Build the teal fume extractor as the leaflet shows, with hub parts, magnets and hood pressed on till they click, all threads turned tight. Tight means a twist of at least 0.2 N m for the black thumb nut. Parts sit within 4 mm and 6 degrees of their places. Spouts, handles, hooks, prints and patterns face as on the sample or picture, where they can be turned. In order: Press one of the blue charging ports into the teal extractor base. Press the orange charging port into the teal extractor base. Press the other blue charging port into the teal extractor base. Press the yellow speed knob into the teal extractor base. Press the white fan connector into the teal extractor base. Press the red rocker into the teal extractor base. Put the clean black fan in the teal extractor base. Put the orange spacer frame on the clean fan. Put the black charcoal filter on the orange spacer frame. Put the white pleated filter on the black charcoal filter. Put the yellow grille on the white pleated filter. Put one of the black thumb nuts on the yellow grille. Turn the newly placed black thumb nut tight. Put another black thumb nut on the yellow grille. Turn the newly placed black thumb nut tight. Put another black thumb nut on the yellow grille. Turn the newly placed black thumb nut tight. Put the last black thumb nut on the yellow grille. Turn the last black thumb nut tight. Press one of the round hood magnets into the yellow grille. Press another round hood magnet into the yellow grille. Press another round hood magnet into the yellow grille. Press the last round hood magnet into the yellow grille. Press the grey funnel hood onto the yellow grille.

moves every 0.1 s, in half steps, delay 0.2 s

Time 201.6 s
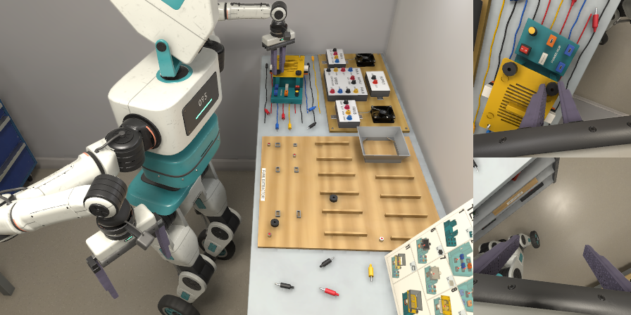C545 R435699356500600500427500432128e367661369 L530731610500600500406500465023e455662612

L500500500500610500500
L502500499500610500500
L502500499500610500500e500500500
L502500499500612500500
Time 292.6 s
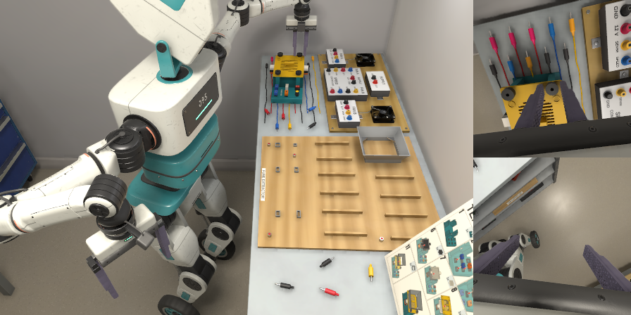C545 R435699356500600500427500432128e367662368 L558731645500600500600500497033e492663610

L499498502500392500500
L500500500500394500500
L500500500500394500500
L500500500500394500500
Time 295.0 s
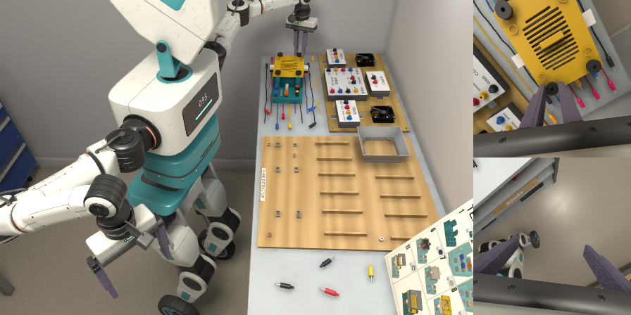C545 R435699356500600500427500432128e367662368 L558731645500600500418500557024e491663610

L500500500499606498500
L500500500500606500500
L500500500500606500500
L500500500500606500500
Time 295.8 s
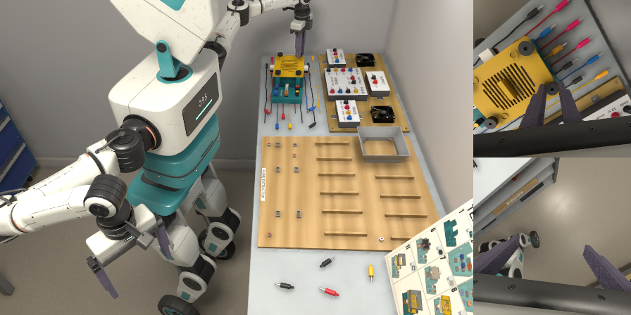C545 R435699356500600500427500432128e367662368 L558731645500600500560500580024e491663610

L501500502500606500500e498508501
L501500502500598500500
L501500502500560500500
L501500502500522500500
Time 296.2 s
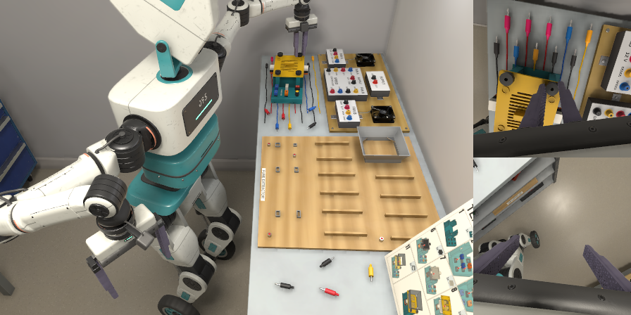C545 R435699356500600500427500432128e367662368 L558731645500600500599500513024e491663610

hold
hold
L501500502500544500500
L501500502500582500500
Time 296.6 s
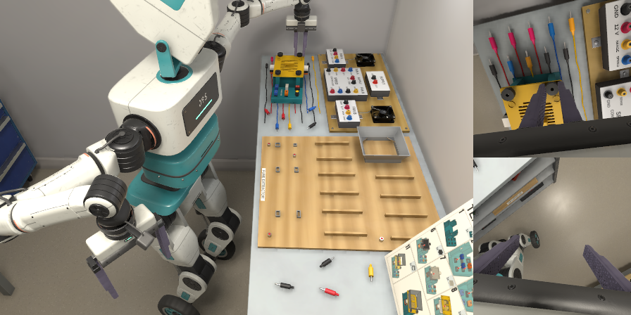C545 R435700356500600500427500432128e367662368 L558731645500600500599500486024e491664610

L501500502500562500500
L501500502502526499500
hold
hold
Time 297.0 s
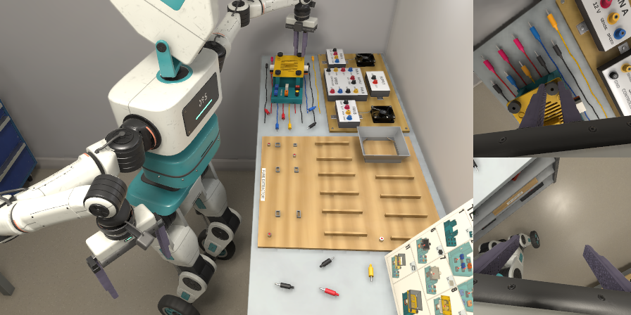C545 R435699356500600500427500432128e367662368 L558731645500600499587500452024e492664610

L501500502500502500512
hold
hold
hold
L500500500
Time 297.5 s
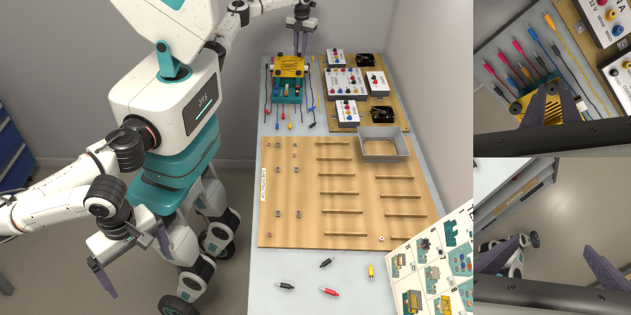C545 R435699356500600500427500432128e367662368 L558731645500600500586500449024e492664610

hold
hold
hold
L499486496
L499474488
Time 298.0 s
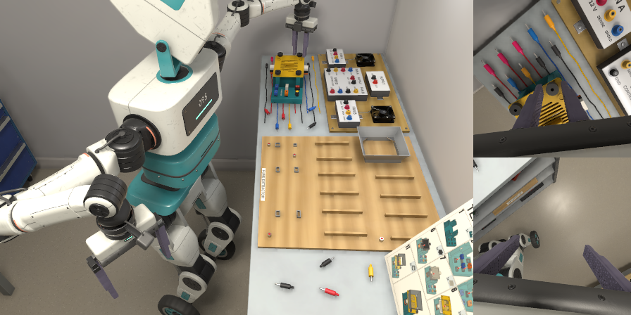C545 R435699356500600500427500432128e367662368 L558731645500600500586500449036e491664610

L494474456
L491478422500502500491
L485486400
L484494390
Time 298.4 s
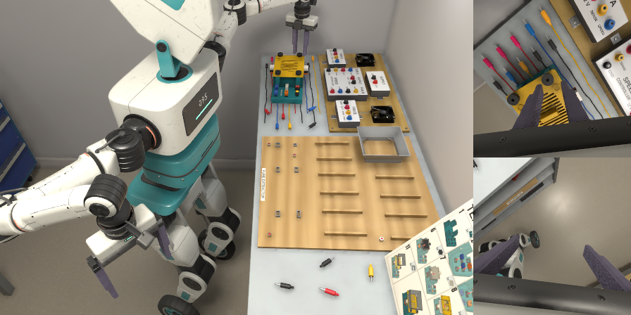C545 R435699356500600500427500432128e367662368 L557727639500600500586500449036e488662611

L483500386
L483500384e480504503
L485502384498502501500e492508502
L485506386e498502501
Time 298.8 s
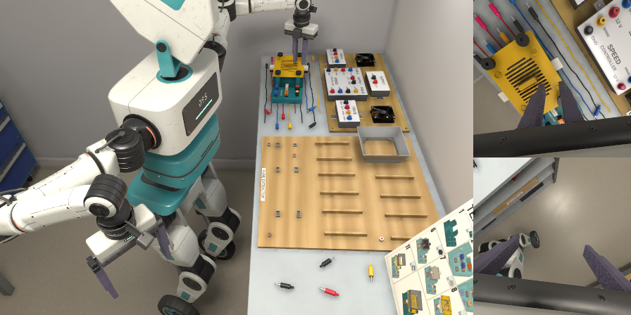C545 R435699356500600500427500432128e367662368 L553725615500600501585500448027e479659612

L483510386
L483512384
L485514384496502501500
L485516386
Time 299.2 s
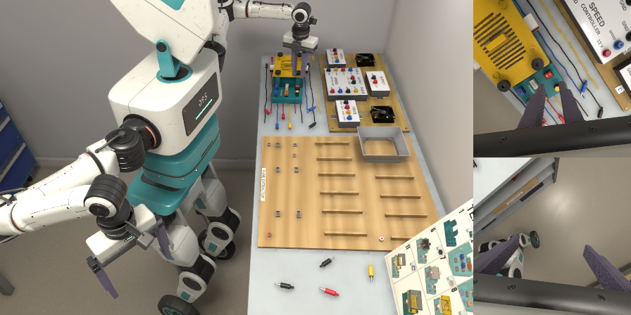C545 R435699356500600500427500432128e367661369 L550726591501600501585500447027e478660613

L486518388
L486516388499502502500
L486516388
L484516388
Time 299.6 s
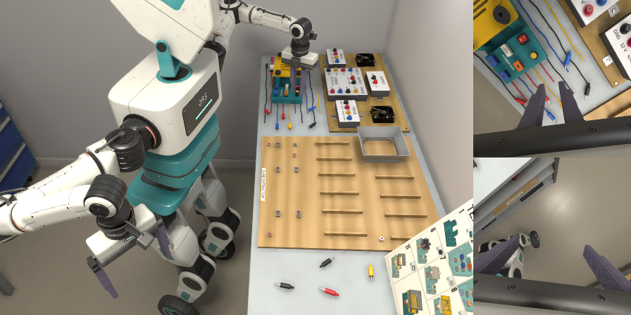C545 R435699356500600500427500432128e367661369 L547730566500600500584500446027e485661611

L484516388
L484516388500502500500
L486516388
L486516388
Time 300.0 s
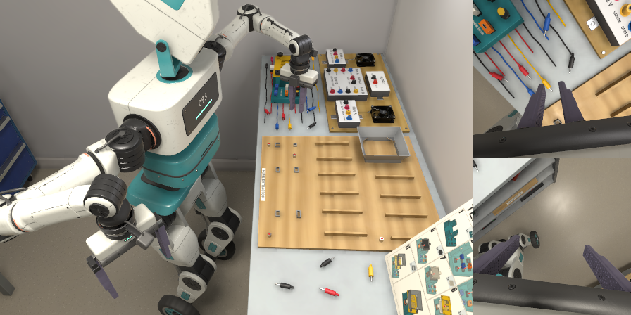C545 R435699356500600500427500432128e367661369 L543733541500600501584501446027e501667606

L486516390e585528431
L484516390498502501500e580526420
L486516396e570526416
L487518408e556528418
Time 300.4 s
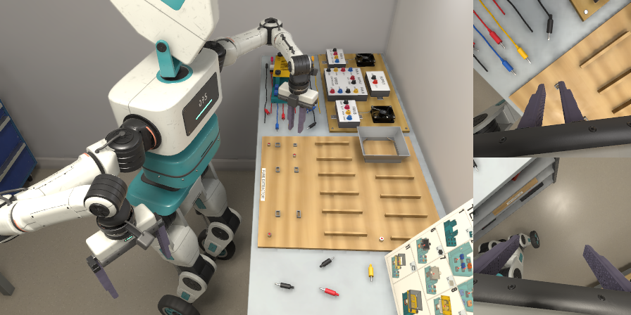C545 R435699356500600500427500432128e367662368 L540737517500600501583501445027e522675592

L493520438
L495522468
L497514488
hold
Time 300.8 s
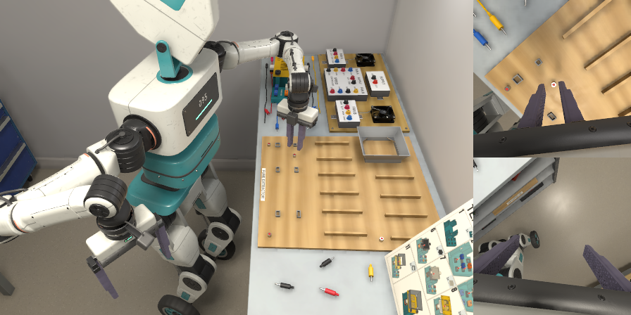C545 R435700356500600500427500432128e367662368 L538741500499600501583501444027e534680575

L500500500
hold
hold
L500508500
L502518499
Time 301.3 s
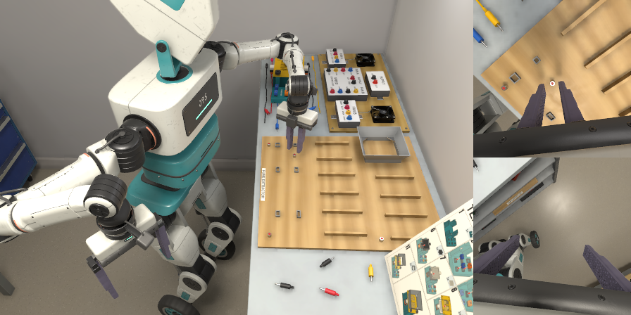C545 R435699356500600500427500432128e367662368 L537742499499600500583501444027e534681574

L502526501
L501532502
L501528502
L500518500
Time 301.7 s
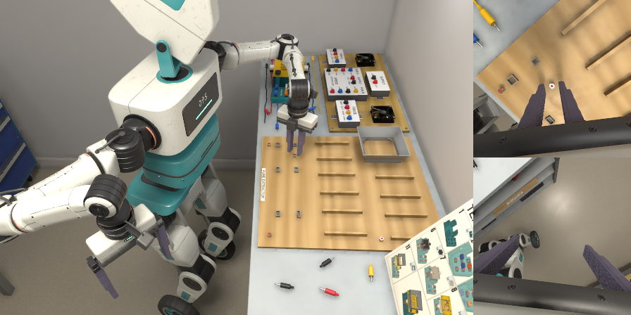C545 R435699356500600500427500432128e367662368 L538746499499600500583501444027e534683574

L500508500
hold
hold
L500500500499500498473
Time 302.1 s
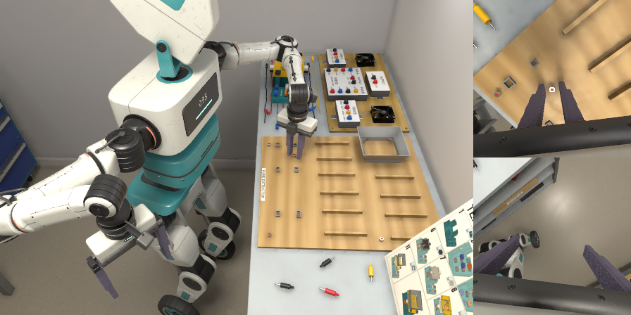C545 R435699356500600500427500432128e367662368 L538750499499600500583501444027e534684574

hold
hold
hold
hold
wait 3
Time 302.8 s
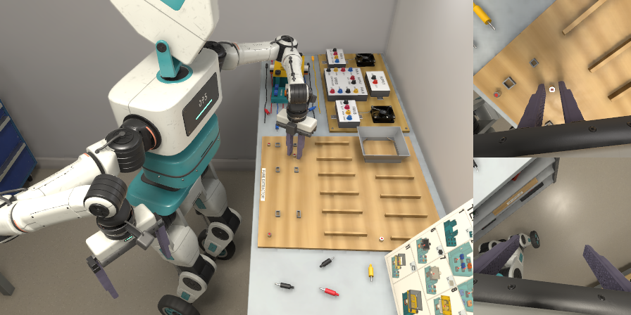C545 R435699356500600500427500432128e367662368 L538750499500600500583500444027e533684575

hold
hold
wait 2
L501488502
L503474510
